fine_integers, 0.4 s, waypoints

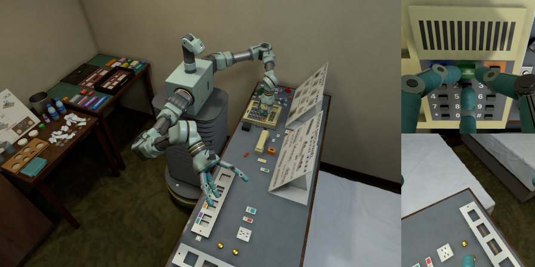R 484 -684 436, 76 -43 -49, -64 -63 -44, 142, tips 0 -82 147, 71 41 147, -71 41 147. L 443 184 62, 0 0 -100, 51 -86 0, 19, tips 0 17 146, 15 -9 147, -15 -9 146. Base. Camera 641 -1115 1182, -33 62 -71, 91 41 -6
48418,-68358,43644,-23437,13529,-15893,14210,0,-8186,14667,7072,4082,14673,-7077,4084,14671,44278,18380,6212,-30306,-8251,51,1933,0,1733,14646,1538,-887,14693,-1547,-905,14647,0,0,0

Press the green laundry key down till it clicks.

48442,-68364,43631,-23438,13529,-15893,14210,0,-8180,14669,7067,4080,14675,-7068,4079,14675,44726,18456,6091,-30304,-8251,52,451,0,918,14652,767,-430,14610,-940,-498,14656,3,-3,4
